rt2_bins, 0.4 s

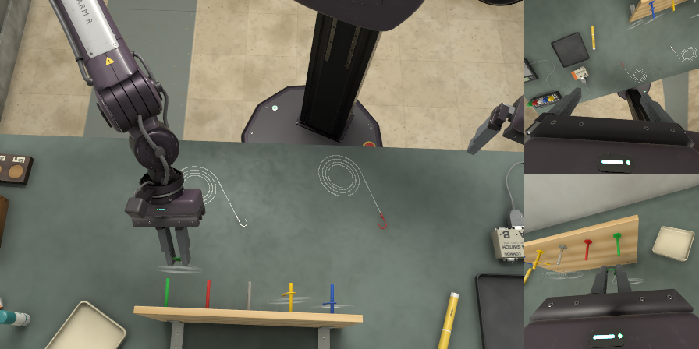R 628 -63 213, 59 40 -70, 39 -90 -18, 16. L 359 334 468, 0 0 -100, 0 -100 0, 110. Camera 700 132 1028, -31 -15 -94, -43 90 0

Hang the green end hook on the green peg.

0 147 124 126 130 129 128 254 128 129 128 128 128 128 0
